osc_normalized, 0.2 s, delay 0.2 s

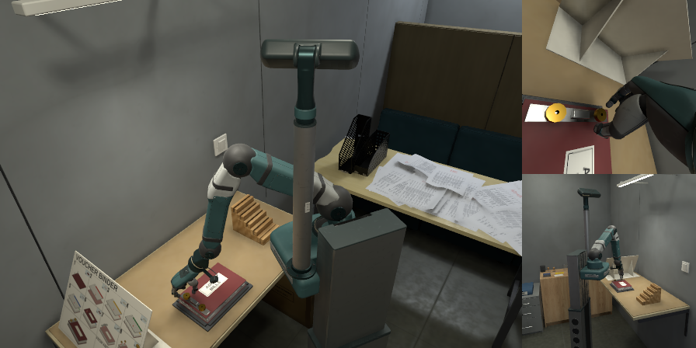R 208 504 79, 16 -3 -99, 8 100 -2, 25, tips 15 19 124, 15 75 125, 6 44 74. Base. Camera -771 536 1188, 79 -28 -54, -36 -93 -4

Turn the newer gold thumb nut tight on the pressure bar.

[0.011, -0.002, 0.004, -0.014, 0.096, -0.135, 0.49, 0.000, 0.000, 0.000, 0.000, 0.000, 0.000, 0.000, 0.000, 0.000, 0.000, 0.000, 0.000]
